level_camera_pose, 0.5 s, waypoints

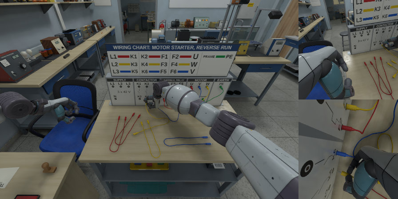R -26 646 772, -77 51 37, 52 85 -8, 0, tips 25 44 134, 28 68 137, 9 56 78. L -398 497 484, 42 91 4, 8 1 -100, 12, tips 24 -35 133, 26 -81 135, 9 -54 93. Base. Head 0 38. Camera 1520, 0 62 79, 100 0 0
R494662443423551537552585492000t500500500i500500500m500500500 L400624371542591504508501400012t500500500i500500500m500500500 B500500500 E500500

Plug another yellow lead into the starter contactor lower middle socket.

R494661445421551535553585497000t503522488i504478486 L400624371542591504508501400013t500501500m500500499
